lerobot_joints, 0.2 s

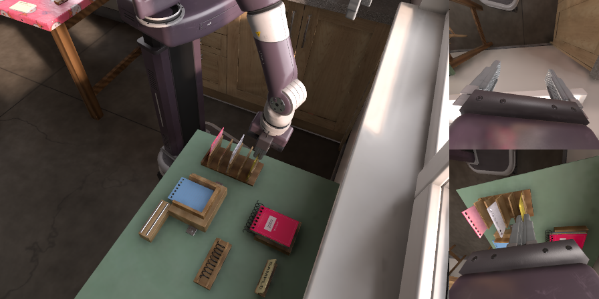R joints 5 46 31 75 -5 38 75, 455 -237 112, -18 -4 -98, 95 24 -18, 2. L joints 19 21 18 106 0 35 -19, 408 310 272, 0 0 -100, 0 100 0, 94. Torso joints 822. Base. Camera 723 -688 796, -40 46 -79, 75 66 0
{"right_j1.pos": 5.2, "right_j2.pos": 46.3, "right_j3.pos": 30.9, "right_j4.pos": 75.1, "right_j5.pos": -5.2, "right_j6.pos": 37.6, "right_j7.pos": 75.0, "right_grip.pos": 3, "left_j1.pos": 19.4, "left_j2.pos": 20.6, "left_j3.pos": 17.7, "left_j4.pos": 106.3, "left_j5.pos": 0.1, "left_j6.pos": 35.4, "left_j7.pos": -19.4, "left_grip.pos": 100, "t1.pos": 821.8, "forward.pos": 0.0, "left.pos": 0.0, "turn_left.pos": 0.0}

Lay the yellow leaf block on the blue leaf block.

{"right_j1.pos": 6.5, "right_j2.pos": 38.6, "right_j3.pos": 32.2, "right_j4.pos": 80.7, "right_j5.pos": -4.4, "right_j6.pos": 34.9, "right_j7.pos": 73.1, "right_grip.pos": 0, "left_j1.pos": 19.4, "left_j2.pos": 20.4, "left_j3.pos": 17.7, "left_j4.pos": 106.5, "left_j5.pos": 0.1, "left_j6.pos": 35.4, "left_j7.pos": -19.5, "left_grip.pos": 100, "t1.pos": 821.8, "forward.pos": 0.0, "left.pos": 0.0, "turn_left.pos": 0.0}
